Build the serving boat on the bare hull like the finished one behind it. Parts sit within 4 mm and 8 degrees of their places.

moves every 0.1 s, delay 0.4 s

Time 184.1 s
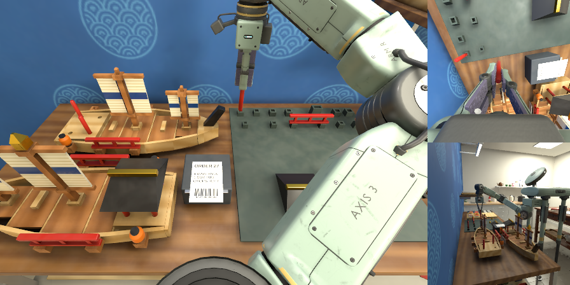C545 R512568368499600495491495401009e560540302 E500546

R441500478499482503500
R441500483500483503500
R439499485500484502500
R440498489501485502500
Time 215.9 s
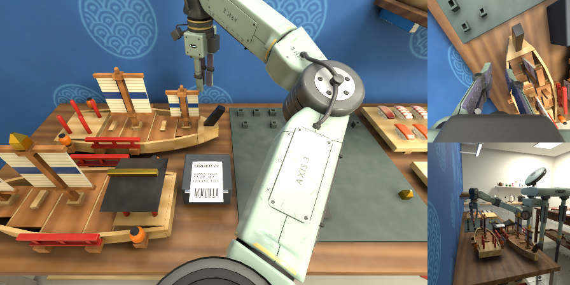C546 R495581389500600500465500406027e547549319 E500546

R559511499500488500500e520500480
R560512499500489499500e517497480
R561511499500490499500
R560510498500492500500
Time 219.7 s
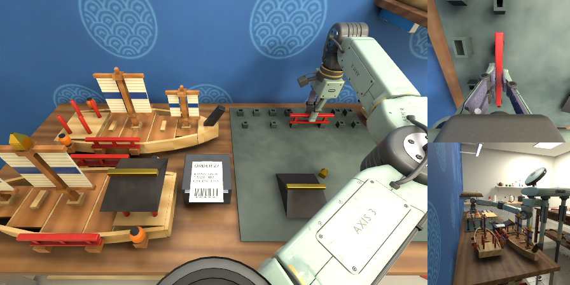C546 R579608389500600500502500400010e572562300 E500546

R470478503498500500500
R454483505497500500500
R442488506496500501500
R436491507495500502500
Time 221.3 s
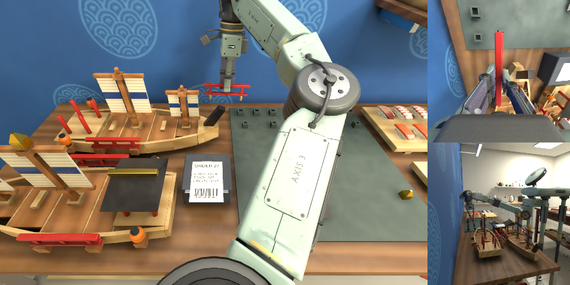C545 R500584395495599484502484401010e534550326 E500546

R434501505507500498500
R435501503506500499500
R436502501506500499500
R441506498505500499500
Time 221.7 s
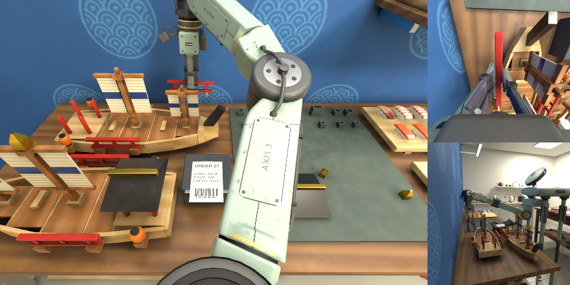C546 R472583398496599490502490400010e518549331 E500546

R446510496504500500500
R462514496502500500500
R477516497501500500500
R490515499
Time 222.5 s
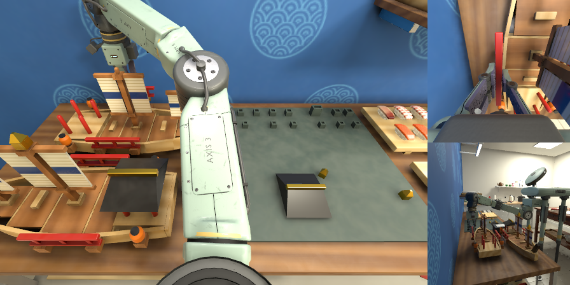C546 R429590396499600502502502400010e492551334 E500546

hold
hold
R501501500
R501502501
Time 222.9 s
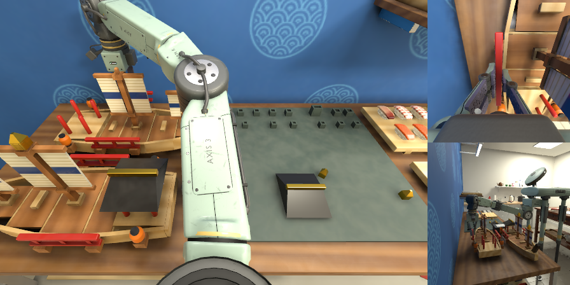C546 R428593396499600502502502400010e492552334 E500546

R501504501
R500505500
R500509500
R500512500
R500512500
R500508500
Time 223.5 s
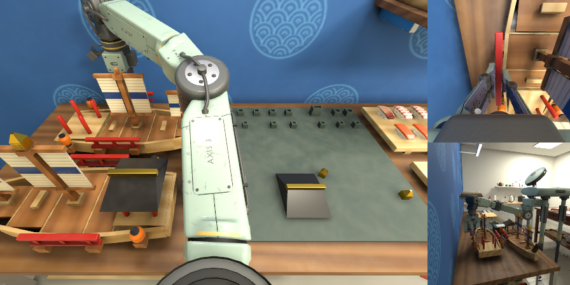C546 R428594396499600502502502400010e493553335 E500546

hold
hold
R500500500500500500512
hold
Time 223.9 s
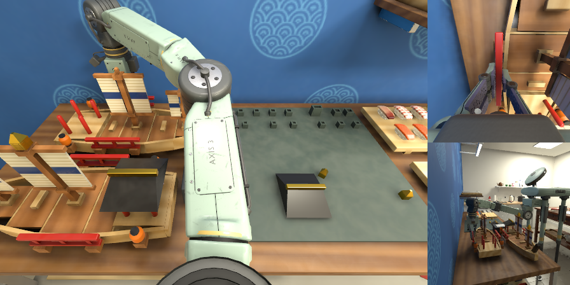C546 R428599396499600502502502400010e494555335 E500546

hold
hold
hold
hold
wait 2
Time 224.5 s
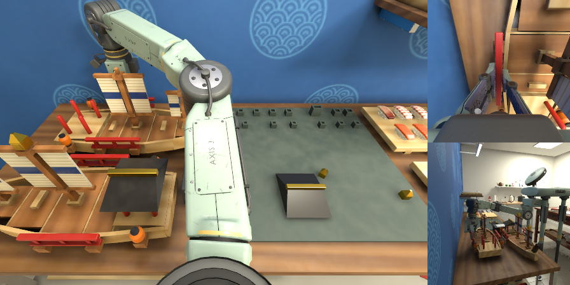C546 R428599396499600502502502400011e494555335 E500546

R500499500
R500493500
R501485500500500500504
R503475499
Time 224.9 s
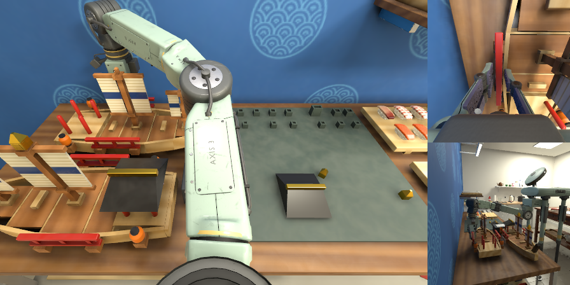C546 R428599396499600502502502400023e494555335 E500546

R507468497
R518462494
R530459491
R539460488
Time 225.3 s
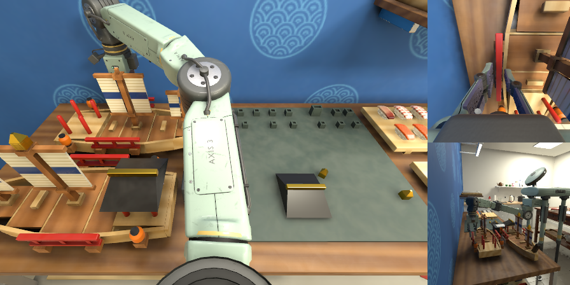C546 R429593396499600502502502400026e493552334 E500546

R544462484500500500500
R548467481
R549473479500500501500
R550479475
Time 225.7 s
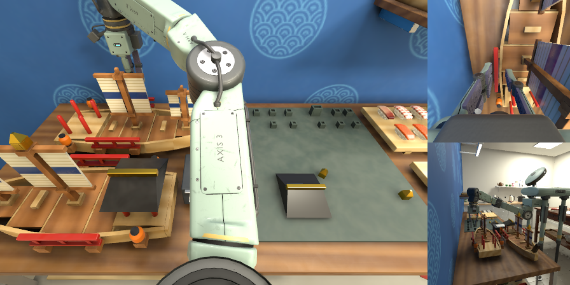C546 R440576393499600502502502400027e502543331 E500546

R551485472
R550492469
R551498467
R549505466
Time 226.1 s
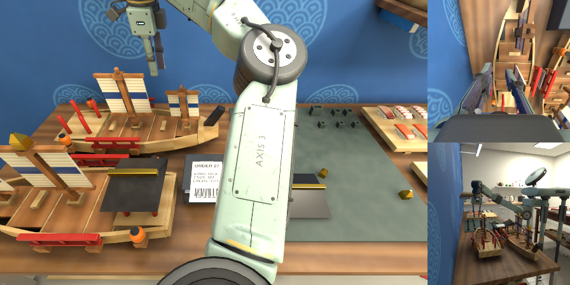C546 R462563384498600503502503400027e524537324 E500546

R549510465
R548515464498500500500
R548519464
R546522465498500500500
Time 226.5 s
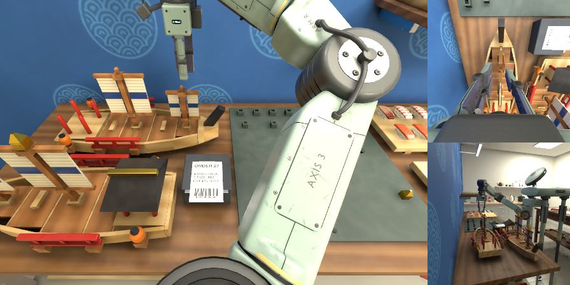C545 R484562370498600504502504400027e547537312 E500546

R545524465498500499500e537513456
R545525465e532507450
R545526466e529510447
R545526467498500500500e524508444
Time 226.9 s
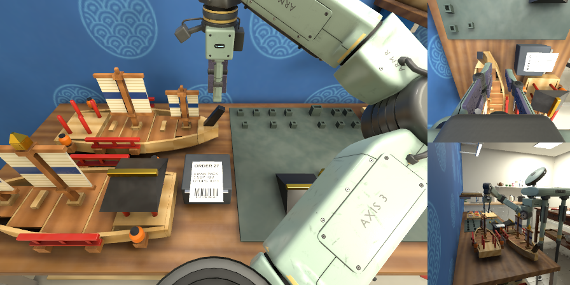C546 R504569355498600503502503400027e567544297 E500546

R546525467e520511444
R545523467499500499500e514507442
R546523467e509507442
R545523470e503502444
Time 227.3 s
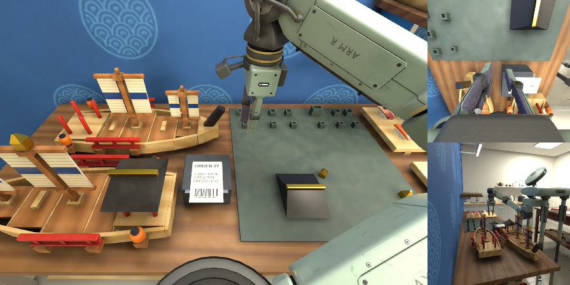C546 R525581340499600501502501400027e580548273 E500546

R542523473e500504450
R532523479
R519521487
R509518494499500499500
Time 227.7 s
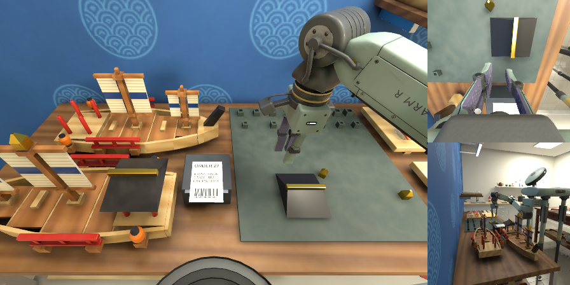C545 R544591327499600501502501400027e585551248 E500546

R504513498
R501507500
hold
R500500500
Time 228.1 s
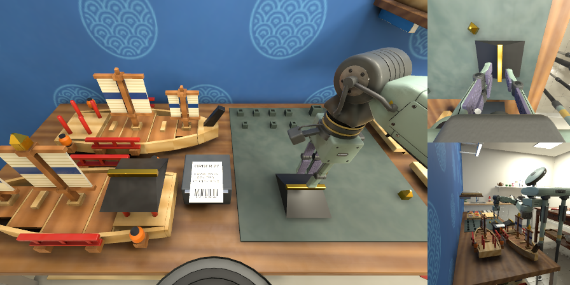C546 R554600320499600500502500400027e586556237 E500546

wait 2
R500504500
R500508500
R500512500500501500500
R500513500
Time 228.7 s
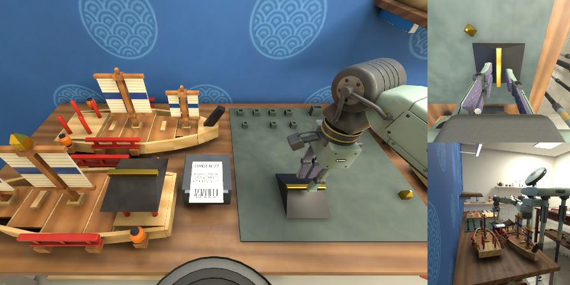C545 R555602320500600500502500400027e586557237 E500546

R500510500
R500506500
hold
R500501500
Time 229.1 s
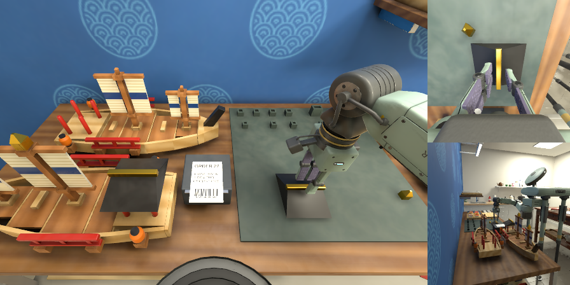C546 R555606320500600500501500400027e587559237 E500546

R500500500501500500473
hold
hold
hold
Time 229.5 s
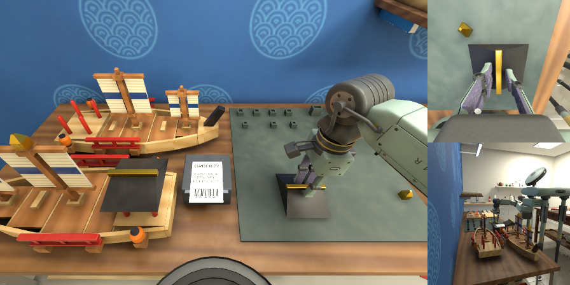C546 R555608320500600500501500400027e587560237 E500546

hold
hold
hold
hold
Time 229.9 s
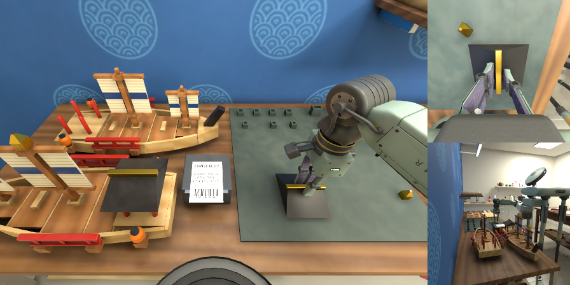C546 R555608320500600501501501400012e587560236 E500546

R500493500
R499484501
R495473506
R489465513501500501500
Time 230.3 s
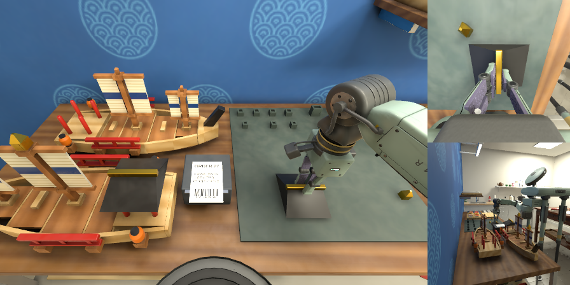C546 R555608320500600501501501400011e587560236 E500546

R481460523503500501500
R474457531505500502500
R469459536508500503500
R466461539510500503500e492479532
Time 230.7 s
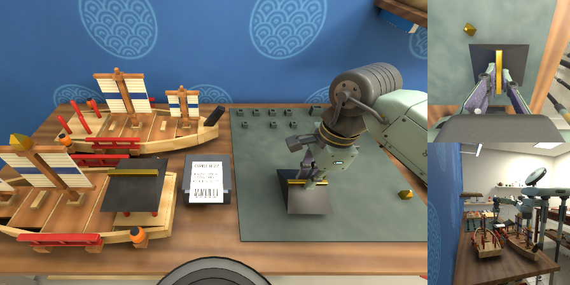C545 R553600322500600501501501400011e586555240 E500546

R466464539511499504500e491482529
R465465541513499505500
R464467541514500505500e494499536
R462469542514500505500e494503539
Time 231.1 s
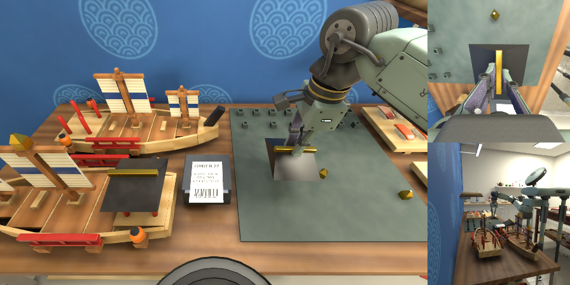C546 R541582336496599510501510400011e583545254 E500546

R460471542514500505500e491503541
R459472541513500504500e488503543
R457473538512500504500e484503545
R454474537511500504500e480502545
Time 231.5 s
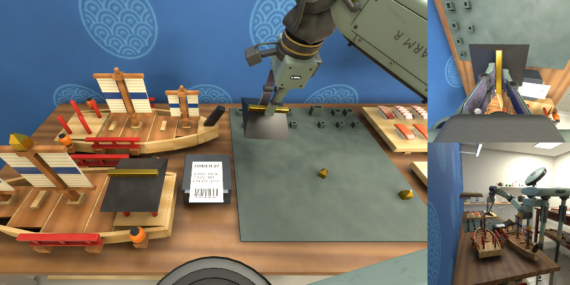C545 R526567353490596527500528404011e579542269 E500546

R451477533509500503500e475499545
R449479529506500502500e470498545
R446479524504500501500e464494543
R443481519e458492542
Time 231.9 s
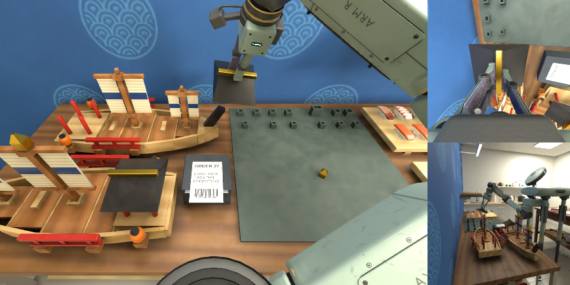C546 R507555370484589543498544410011e571543289 E500546

R442483513500500499500e454486535
R440485508497500499500e448482530
R438486504495500498500e441487531
R437488501493500497500e435488528
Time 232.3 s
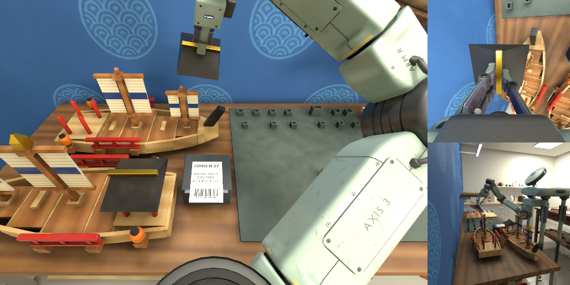C546 R484546381481585549497550413011e555540307 E500546

R439492498491500496500
R437494494489500496500
R437498492489500496500
R437503491488500496500
